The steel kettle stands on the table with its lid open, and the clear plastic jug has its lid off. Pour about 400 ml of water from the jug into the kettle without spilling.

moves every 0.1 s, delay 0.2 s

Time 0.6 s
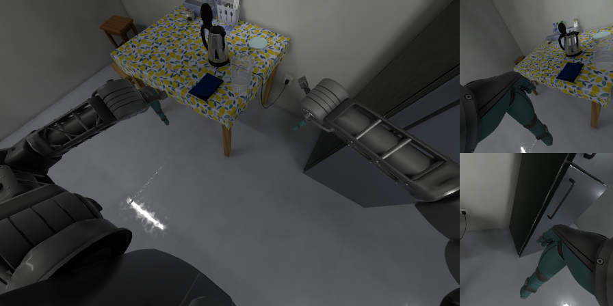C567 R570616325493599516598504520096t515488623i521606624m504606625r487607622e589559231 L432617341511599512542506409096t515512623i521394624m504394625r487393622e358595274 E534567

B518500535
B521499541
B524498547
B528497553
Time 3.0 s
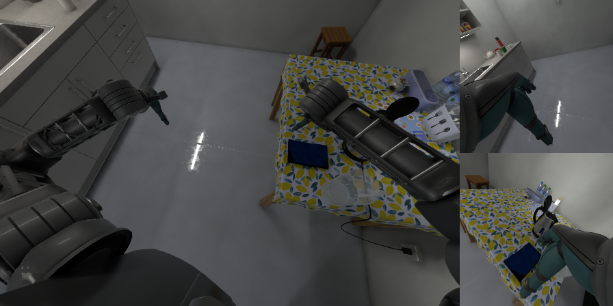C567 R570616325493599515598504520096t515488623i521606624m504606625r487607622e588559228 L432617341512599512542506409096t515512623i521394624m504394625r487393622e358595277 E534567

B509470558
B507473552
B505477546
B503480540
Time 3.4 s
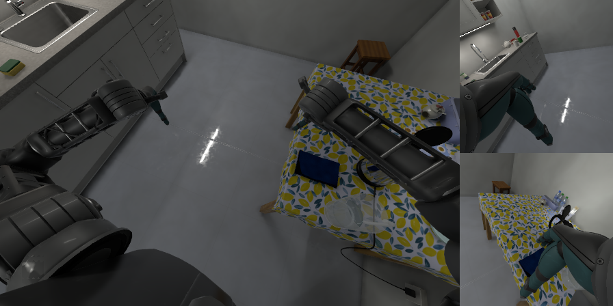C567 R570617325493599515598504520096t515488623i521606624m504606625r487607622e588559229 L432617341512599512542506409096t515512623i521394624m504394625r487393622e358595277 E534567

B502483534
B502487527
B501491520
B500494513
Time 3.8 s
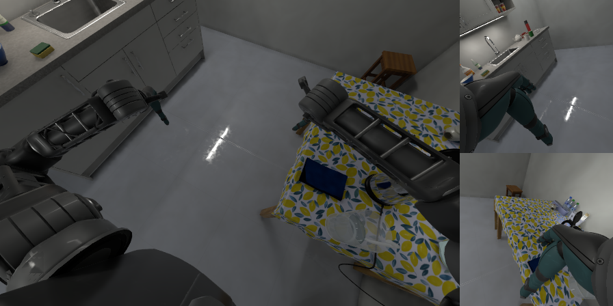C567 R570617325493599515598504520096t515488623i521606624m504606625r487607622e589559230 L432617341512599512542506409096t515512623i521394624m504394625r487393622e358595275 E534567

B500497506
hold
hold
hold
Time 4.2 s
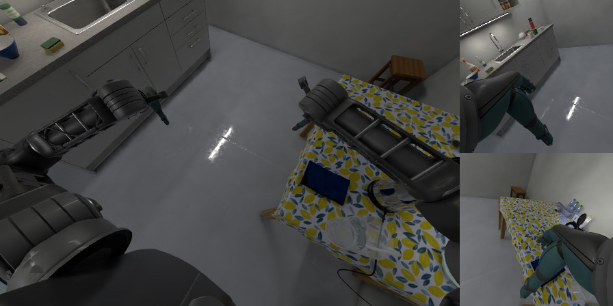C567 R570616325493599516598504520096t515488623i521606624m504606625r487607622e589559231 L432617341512599512542506409096t515512623i521394624m504394625r487393622e358595274 E534567

hold
hold
hold
R500504500e500504500 L500504500e500504500
R500511500e500511500 L500511500e500511500
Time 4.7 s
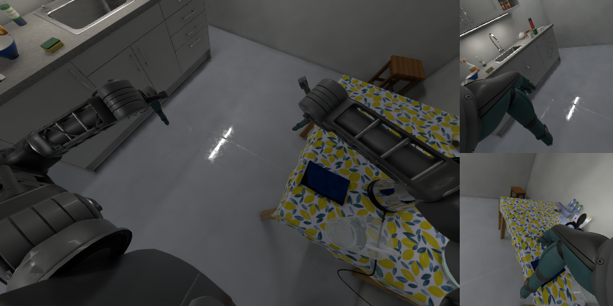C567 R570616325493599516598504520096t515488623i521606624m504606625r487607622e589559231 L432617341511599512542506409096t515512623i521394624m504394625r487393622e358595274 E534567

R500520500e500519500 L500520500e500518499
R500524500e500522500 L500525500e500521498
R500524500e500521500 L500524500e500521498
R500520500e500519500 L500520500e500519499
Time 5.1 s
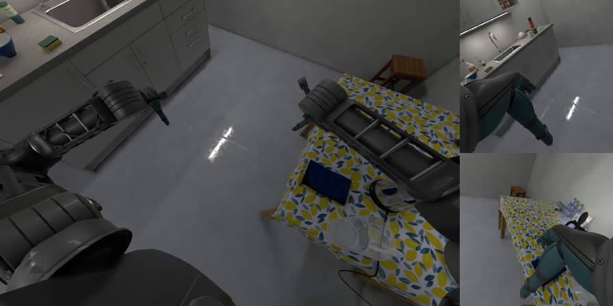C567 R570617325493599516598504520096t515488623i521606624m504606625r487607622e589560231 L432618342511599512542506409096t515512623i521394624m504394625r487393622e358595274 E534567

R500517500e500517500 L500517500e500518500
R500513500e500516500 L500513500e500517502
R500507500e500511499 Le500512503
L500501500
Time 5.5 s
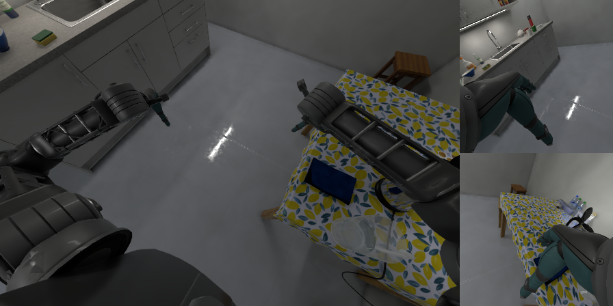C567 R570619325493599516598504520096t515488623i521606624m504606625r487607622e589560231 L432619342511599512542506410096t515512623i521394624m504394625r487393622e358596273 E534567

hold
R500500500
hold
E498500
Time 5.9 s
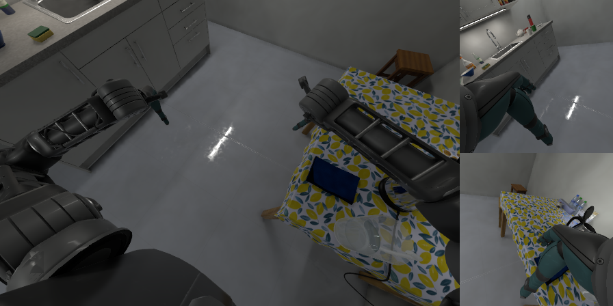C567 R570616325493599516598504520096t515488623i521606624m504606625r487607622e589559231 L432617342511599512542506409096t515512623i521394624m504394625r487393622e358595274 E534567

E485496
E460488
E427478
E395469
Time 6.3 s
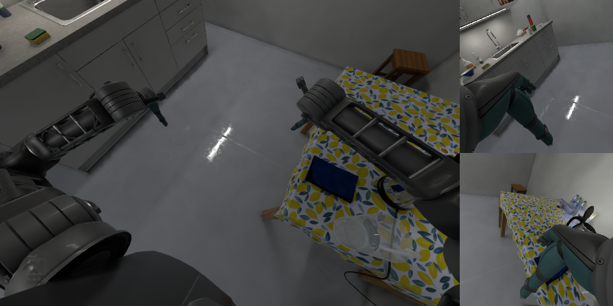C566 R567617327492599515597504523096t515488623i521606624m504606625r487607622e589559233 L429617339511599512545506411096t515512623i521394624m504394625r487393622e357595270 E532566

E369461
E353456
E348455
E353457
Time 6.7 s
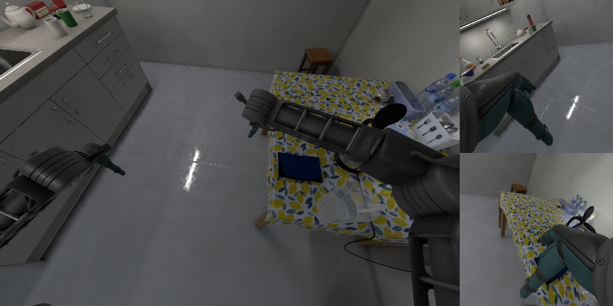C559 R520619346487599511578504563096t515488623i521606624m504606625r487607622e580562271 L390620298505599516579506439096t515512623i521394624m504394625r487393622e355598204 E507559

E370462
E396469
E430479
hold
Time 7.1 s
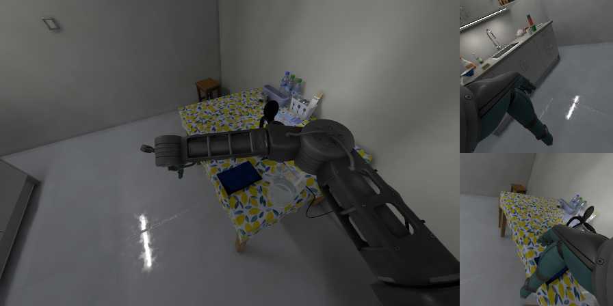C548 R444623333483599500523504597096t515488623i521606624m504606625r487607622e538566311 L371624216494599515600506500096t515512623i521394624m504394625r487393622e401602120 E469547

hold
hold
hold
hold
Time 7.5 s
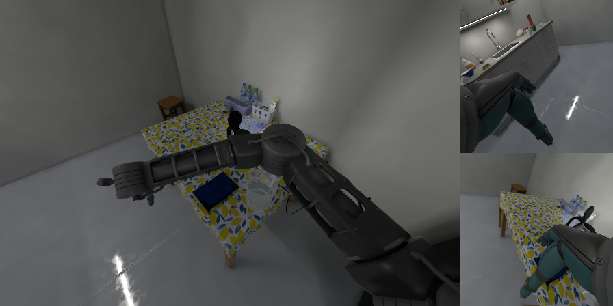C545 R431624325483599498510504599096t515488623i521606624m504606625r487607622e526567316 L374625199492599514599506513096t515512623i521394624m504394625r487393622e416602108 E461545

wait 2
Rt500499500i500502500
Rt500493497i500508496m500504498r500502499
Rt499485493i500515492m500512493r500509495
Rt500480488i500520487m500518488r500513492
Rt500483487i500519485m500518486r500520486
Rt500490490m500512490r500514489
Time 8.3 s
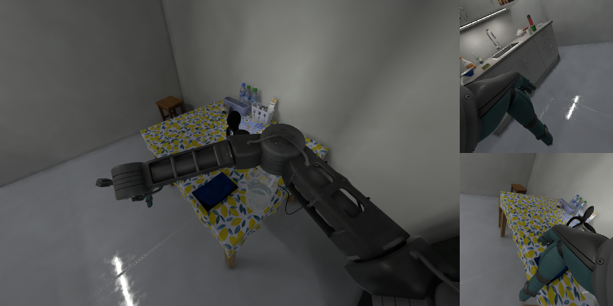C545 R431624325483599498510504599096t515477619i521614621m504614621r487612619e526567316 L374625199492599514599506513096t515512623i521394624m504394625r487393622e416602108 E461545

Rt500495494r500509492
Rm500503498r500504496
hold
R501502497497501500500
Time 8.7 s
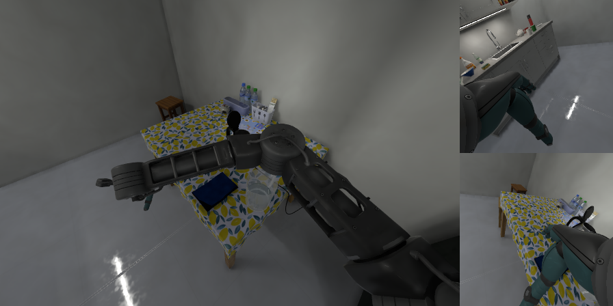C545 R431624325483599498510504599096t515464607i521629608m504629609r487629606e526567316 L374625199492599514599506513096t515512623i521394624m504394625r487393622e416602108 E461545

R504506492492501499500
R508512486486502498500
R511516480480504497500
R516519472474506495500
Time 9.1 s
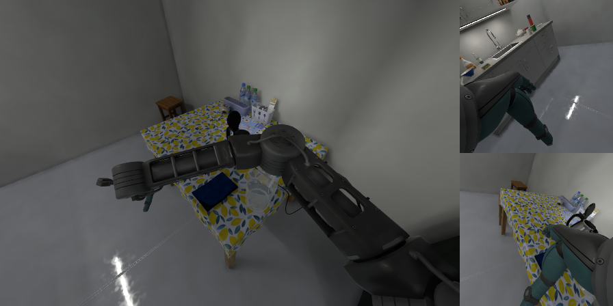C545 R432625323483598493511509599096t515463606i521630607m504631608r487631604e527568316 L374625199492599514599506513096t515512623i521394624m504394625r487393622e416602108 E461545

R521519466468507493500
R525516462464508492500
R527512460464509491500
R528506460464509489500
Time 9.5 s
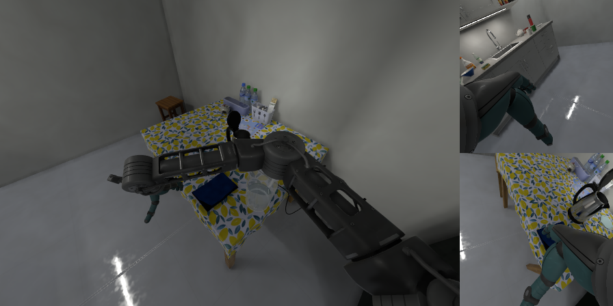C545 R438632311488590459520543588096t515463606i521630607m504631608r487631604e530575318 L374625199492599514599506513096t515512623i521394624m504394625r487393622e416602108 E461545

R528502460464509487500
R528497461464508486500
R529492463464507485500
R529488465465507484500
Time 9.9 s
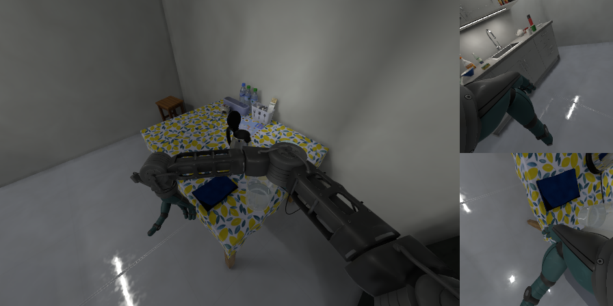C545 R450635292491559420540576552096t515463606i521630607m504631608r487631604e536586320 L374625199492599514599506513096t515512623i521394624m504394625r487393622e416602108 E461545

R529485468465507484500
R529482471465506483500
R528480474465504482500e520524497
R527478478465503482500e521523496
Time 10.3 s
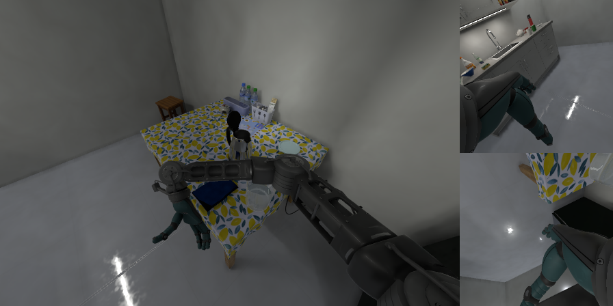C545 R464627275487509401563578499096t515463606i521630607m504631608r487631604e545600319 L374625199492599514599506513096t515512623i521394624m504394625r487393622e416602108 E461545

R526477482466502482500e524523495
R526477486466501482500e525523494
R526477490465500482500e527522492
R525478494465499482500e528521491
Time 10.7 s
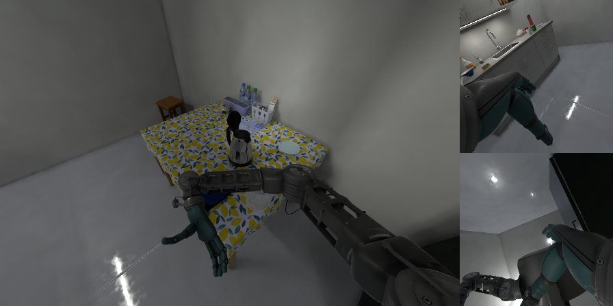C545 R473617267480470407578553466096t515463606i521630607m504631608r487631604e552607318 L374625199492599514599506513096t515512623i521394624m504394625r487393622e416602108 E461545

R524480498465498483500e528520490
R524482503464497484500e528519489
R524485507464497485500e529517488
R524489511464496486500e528515487
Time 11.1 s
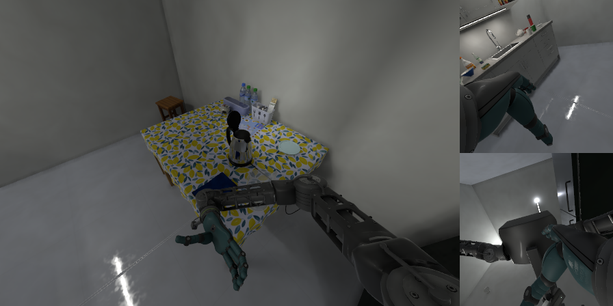C545 R483606265468435431586510450096t515463606i521630607m504631608r487631604e564615315 L374625199492599514599506513096t515512623i521394624m504394625r487393622e416602108 E461545

R524493515463495488500e527514486
R524498518462495489500e526513485
R524503521462495491500
R524509524463495492500e530518476
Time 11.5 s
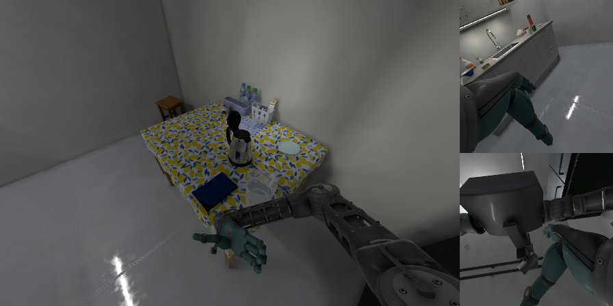C545 R493600271454416470586467462096t515463606i521630607m504631608r487631604e576622310 L374625199492599514599506513096t515512623i521394624m504394625r487393622e416602108 E461545

R525514526463495494500e534523465
R527521527462496496500e537524458
R529528529461497498500e536521454
R530535530461498500500e535517451
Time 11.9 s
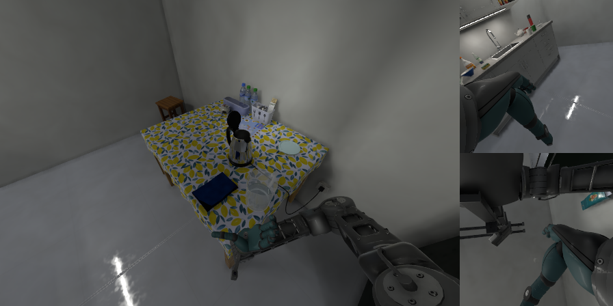C545 R503603283444418513582443494096t515463606i521630607m504631608r487631604e590629299 L374625199492599514599506513096t515512623i521394624m504394625r487393622e416602108 E461545

R532540530461499502500e533513448
R533546529461501504500e532510443
R535551527462503505500e529507437
R537555525462505506500e525504432
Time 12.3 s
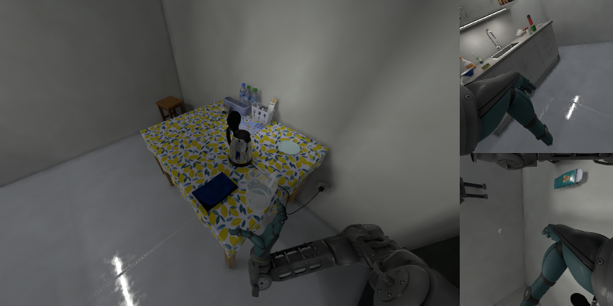C545 R515618297442438552581448529096t515463606i521630607m504631608r487631604e605636280 L374625199492599515599506513096t515512623i521394624m504394625r487393622e416602108 E461545

R538559523463507506500e520498445
R536556519467508507500e515494467
R531548515472508506500
R524538511478507505500
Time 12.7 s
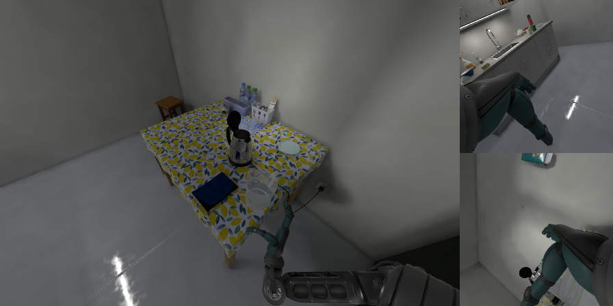C545 R531643309449471581586476545096t515463606i521630607m504631608r487631604e616637255 L374625199492599514599506513096t515512623i521394624m504394625r487393622e416602108 E461545

R518528507484506504500
R511518504490504502500
hold
hold
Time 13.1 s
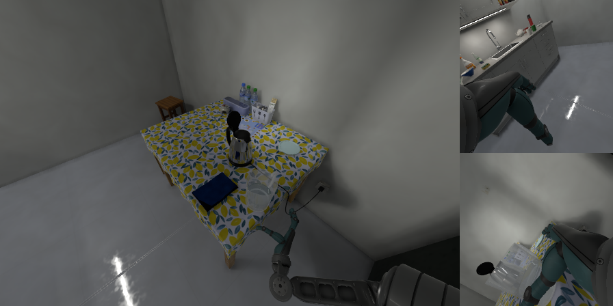C545 R543661315460498592592499540096t515463606i521630607m504631608r487631604e620634249 L374625199492599514599506513096t515512623i521394624m504394625r487393622e416602108 E461545

R500500500
hold
R498501504
R494502511499501500500
R490504521500502500500
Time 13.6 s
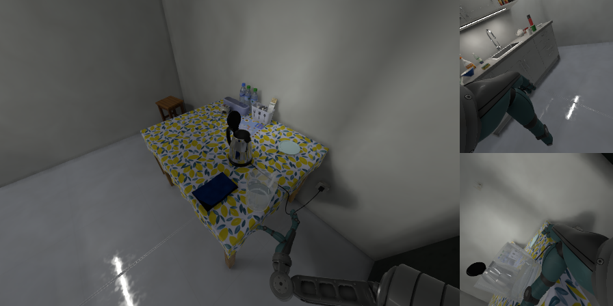C545 R544663315461500592592500539096t515463606i521630607m504631608r487631604e619634249 L374625199492599514599506513096t515512623i521394624m504394625r487393622e416602108 E461545

R486506530500503500500
R484507535e478516514
R483506536500501500500e479514517
R485504534500501500500e481511516
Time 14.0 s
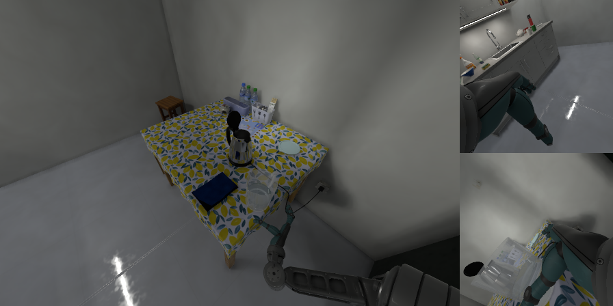C545 R540664323463500593593500537096t515463606i521630607m504631608r487631604e614639250 L374625199492599514599506513096t515512623i521394624m504394625r487393622e416602108 E461545

R488503529
R491502522
R493502516
R496501510
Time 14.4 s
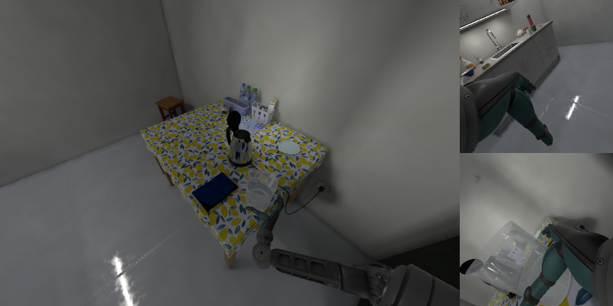C545 R533666339465499594594500535096t515463606i521630607m504631608r487631604e605644258 L374624199492599514599506513096t515512623i521394624m504394625r487393622e416602108 E461545

R498500505
hold
hold
hold
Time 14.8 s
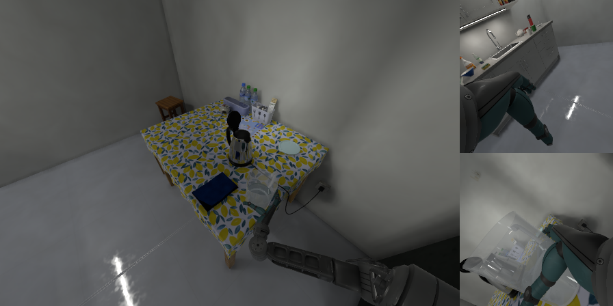C545 R531667342465500594594500535096t515463606i521630607m504631608r487631604e603645259 L374625199492599514599506513096t515512623i521394624m504394625r487393622e416602108 E461545

Rt500505505i500495505m500495505r500495505
hold
Ri500494505m500494505r500495504
Rt500503502i500492505m500494504r500494504
Rt500503502i500493505m500494504r500494504
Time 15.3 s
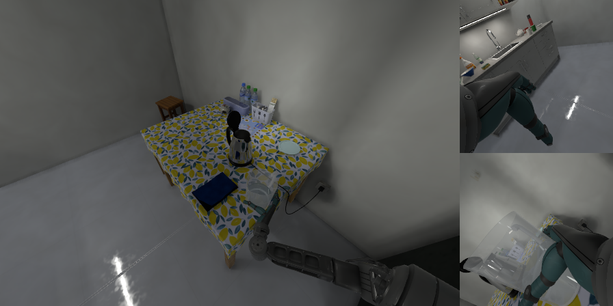C545 R531667342465500594594500535096t515468611i521625612m504625613r487626609e603645259 L374625199492599514599506513096t515512623i521394624m504394625r487393622e416602108 E461545

Rt500503502i500494504m500494504r500495504
Rt500503502i500495504m500495504r500496503
Rt500503502i500500499m500495504r500496503
R499500500t500503502i500501499m500495503r500495503
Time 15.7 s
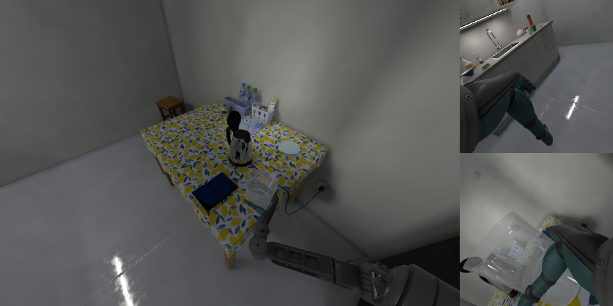C545 R532667342465500594594500535096t515471613i521618616m504619618r487620613e603645259 L374625199492599514599506513096t515512623i521394624m504394625r487393622e416602108 E461545

Rt500504503m500499500r500496503
Rt500505503r500496503
Rr500501500
Rt500504502r500501499
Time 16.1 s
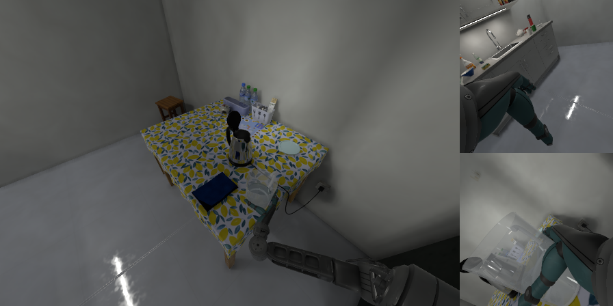C545 R532667342465500594594500535096t515477617i521619616m504617619r488615617e603645259 L374625199492599514599506513096t515512623i521394624m504394625r487393622e416602108 E461545

Rt500503502
hold
Rt500502501
hold
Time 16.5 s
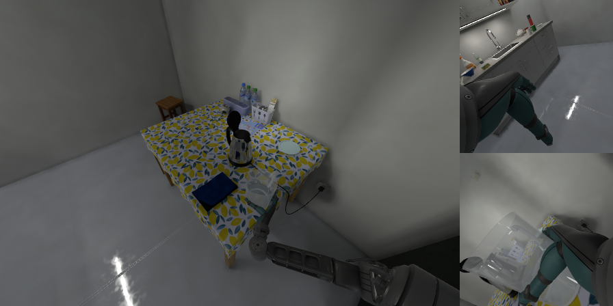C545 R531667342465500594594500535096t515480619i521619616m504617619r487616616e603645259 L374625199492599514599506513096t515512623i521394624m504394625r487393622e416602108 E461545

Rt500503501i500496502m500497501r500499500
Rt500516504i500490504m500493502r500497501
Rt501529506i500483506m500489503r500496502
R500497500t501532505i499483505m500488502r500496502
R500493500m500488502r500496502
R501486501i500483505r501495502
R501478502t504530505
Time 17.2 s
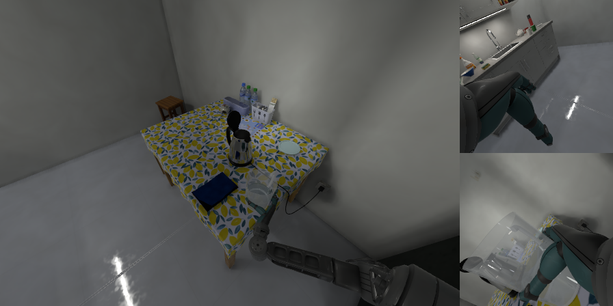C545 R531666342465500594594500535096t514484620i521616617m504616620r487615617e603645259 L374625199492599514599506513096t515512623i521394624m504394625r487393622e416602108 E461545

R504472505501502500500t507531505i501484505r501494502e507494506
R510467510501504500500
R517467517502507500500
R524471523503509501500
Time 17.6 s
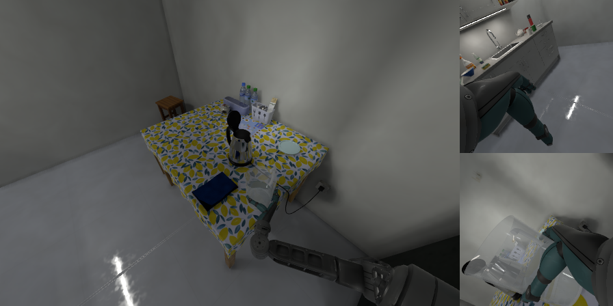C545 R533658343466500594594500534096t511484620i520615618m502616620r487615617e606643261 L374624199492599514599506513096t515512623i521394624m504394625r487393622e416602108 E461545

R527476529505512501500
R526479534506513501500t507531505i501485505r500495502e493501515
R524482538507514501500e487502519
R522484541507514500500e482504520
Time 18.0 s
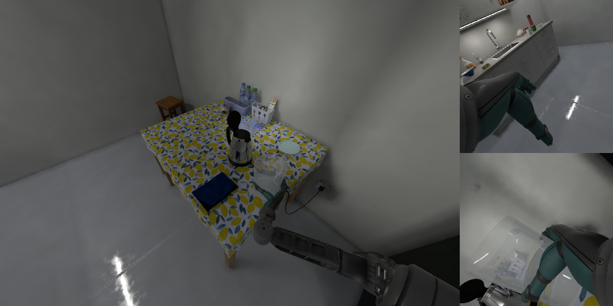C545 R543646353481495598598500519096t512484620i520615618m502616620r487615617e606642265 L374625199492599514599506513096t515512623i521394624m504394625r487393622e416602108 E461545

R519487543507514498500e477504523
R517489544508515495500e473503527
R514489544508515492500e471500530
R511490543507514489500e470497531
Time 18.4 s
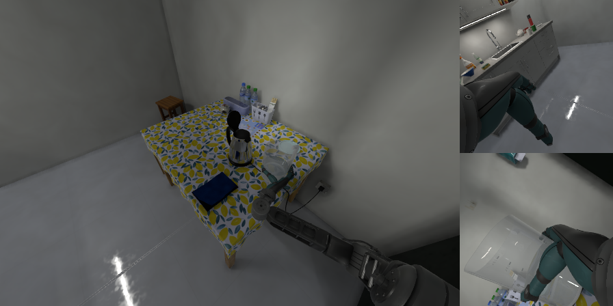C545 R553640371501485599600497499096t513484620i520615618m502615620r486615617e596643274 L374624199492599514599506513096t515512623i521394624m504394625r487393622e416602108 E461545

R508491541505513487500e470494531
R505492539503512486500e470491531
R501492538502511485500
R497492536501510483500
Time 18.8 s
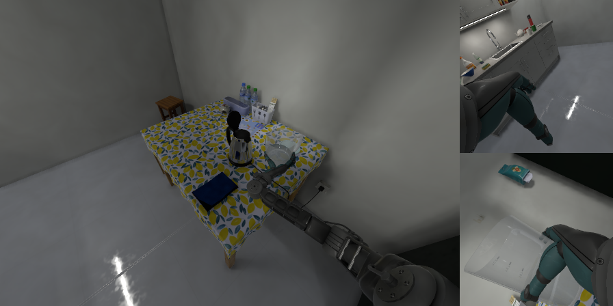C545 R558637386516476596597484480096t514484620i520615618m502615620r486615617e587642284 L374624199492599514599506513096t515512623i521394624m504394625r487393622e416602108 E461545

R493492533500508483500
R490492530499507483500
R488493526498506483500
R487493521498504484500t503533505i500487504m503490502
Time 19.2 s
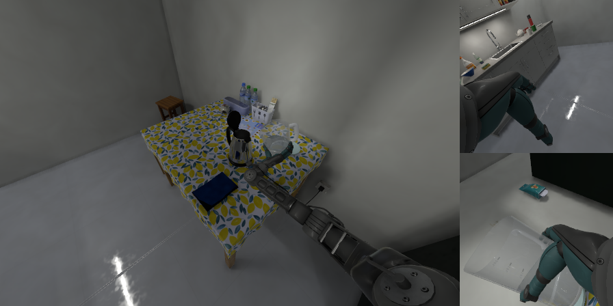C545 R557635401524469592586463465096t514483620i520614618m502615620r487614617e572637296 L374625199492599514599506513096t515512623i521394624m504394625r487393622e416602108 E461545

R488493515499502486500
R491494511499500488500
R493495508499500491500
R495496505499500493500
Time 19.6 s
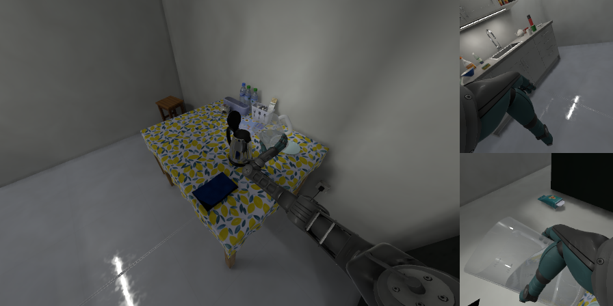C545 R552632409523466591573444461096t515483619i519614618m502615620r486614617e560630304 L374625199492599514599506513096t515512623i521394624m504394625r487393622e416602108 E461545

R497496503500500495500
R499497502t501534505i501488504r500497501
hold
hold
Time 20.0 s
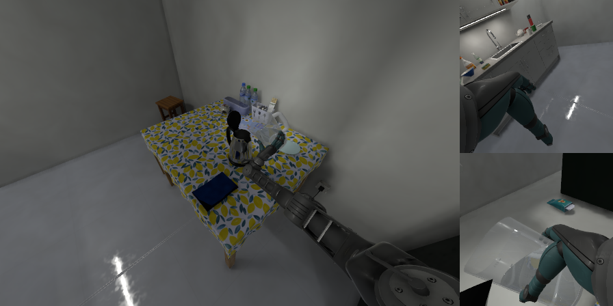C545 R550631411519465592567436462096t515483619i519614618m502614620r486614617e558629305 L374625199492599514599506513096t515512623i521394624m504394625r487393622e416602108 E461545

Rt502533506i501484505m501490503r501496502
hold
hold
R501497502
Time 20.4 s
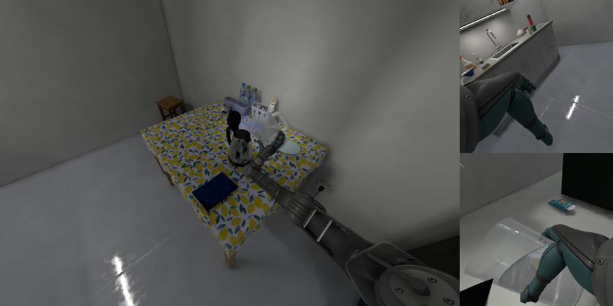C545 R549631411519465592566436462096t513482619i520613618m502614620r487614617e558628305 L374625199492599514599506513096t515512623i521394624m504394625r487393622e416602108 E461545

Ri501484505m502490503r501495502
hold
hold
Rt502535505m502489502
